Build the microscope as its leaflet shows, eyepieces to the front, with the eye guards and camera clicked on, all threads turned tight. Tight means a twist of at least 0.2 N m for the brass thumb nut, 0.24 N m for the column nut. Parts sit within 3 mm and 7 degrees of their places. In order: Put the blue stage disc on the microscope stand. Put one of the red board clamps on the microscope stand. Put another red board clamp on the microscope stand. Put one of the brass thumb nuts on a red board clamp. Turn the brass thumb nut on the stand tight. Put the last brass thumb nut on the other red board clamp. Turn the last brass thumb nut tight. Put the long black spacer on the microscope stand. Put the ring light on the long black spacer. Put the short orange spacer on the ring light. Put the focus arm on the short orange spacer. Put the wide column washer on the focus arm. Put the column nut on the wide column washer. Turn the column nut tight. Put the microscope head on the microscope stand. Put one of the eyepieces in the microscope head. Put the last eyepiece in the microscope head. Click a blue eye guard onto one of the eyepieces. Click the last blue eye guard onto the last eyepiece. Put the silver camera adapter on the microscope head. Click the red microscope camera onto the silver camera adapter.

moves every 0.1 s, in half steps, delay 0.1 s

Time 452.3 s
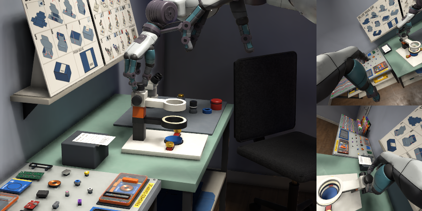C517 R483608673500600500426499432018t511531653i533584655m509556587e589537762 L538557567500600500598500478119t522514652i530370654m506370654e632552484

Rt498510499i502491499
Rt506511499i495489498
Rt509511499i493489497
Rt510506500i495493498
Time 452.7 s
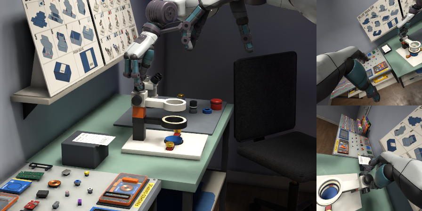C517 R483608673500600500426499432001t502543653i542573654m509556587e589537762 L538557567500600500598500478119t522514652i530370654m506370654e632552484

Rt510505500i495494498
Rt511504500i494495498
Rt512505499i493495497
Rt513505498i492495497
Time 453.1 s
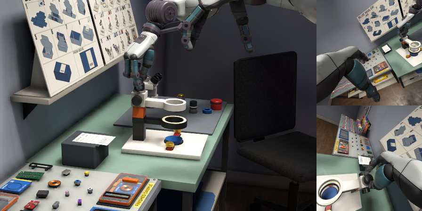C517 R483608673500600499426499432004t505540653i539575655m509556587e589537762 L538557567500600500598500478119t522514652i530370654m506370654e632552484

Rt513506498i491494497
Rt513507497i492493497
Rt512509497i493492497
Ri496491498
